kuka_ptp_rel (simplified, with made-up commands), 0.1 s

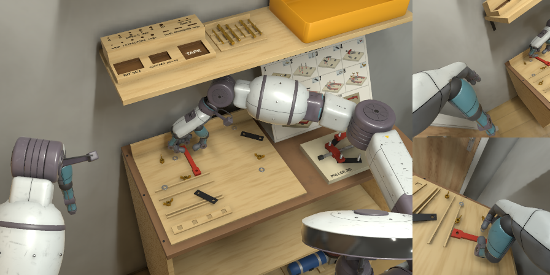R joints 128 21 -87 76 106 -60 -26, 849 103 56, 0 0 -100, 23 97 0, 10, tips 24 36 133, 26 80 136, 9 54 92. L joints 144 80 -69 106 87 -93 26, 643 495 318, 0 0 -100, -100 0 0, 119, tips 22 14 152, 30 -130 154, 6 -130 154. Torso joints 282. Base. Camera -136 444 1195, 64 -26 -72, -40 -92 -2

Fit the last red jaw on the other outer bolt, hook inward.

R: PTP_REL {A1 -0.51, A2 -1.37, A3 1.06, A4 -2.89, A5 1.65, A6 -2.74, A7 -4.91}
R: GRIP(10.3)
